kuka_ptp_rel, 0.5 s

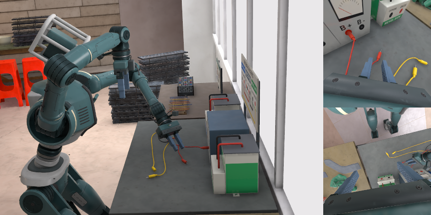R joints 154 36 -111 103 -37 100 -119, 321 -146 1215, 0 0 -100, 0 100 0, 110. L joints 99 49 -124 112 -120 20 33, 502 117 859, 46 -54 -71, -76 -65 0, 26. Torso joints 351. Base. Camera 571 -1661 1638, -7 95 -31, 100 6 -6

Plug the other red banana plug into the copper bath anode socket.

R: PTP_REL {A1 0.07, A2 -0.13, A3 0.08, A4 -0.32, A5 0.10, A6 0.23, A7 -0.06}
L: PTP_REL {A1 1.32, A2 -0.97, A3 -1.90, A4 -3.78, A5 31.23, A6 -3.12, A7 -34.95}
SET_torso({t1 -1.6})
